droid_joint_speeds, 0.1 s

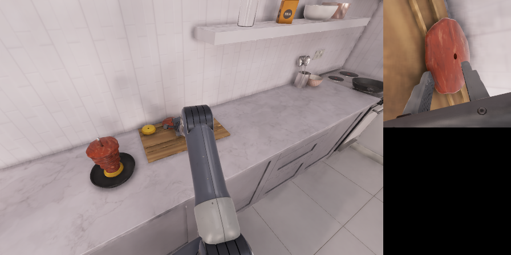R joints 16 65 63 -59 -13 142, 796 -163 52, 86 -5 -51, 51 -3 86, 41. Torso joints 579. Base. Camera 18 114 701, 69 -36 -63, -46 -89 0

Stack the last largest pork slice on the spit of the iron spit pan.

[-0.02, 0.05, -0.11, -0.20, 0.04, 0.21, 0.63, 0.000, 0.000, 0.000, 0.00]
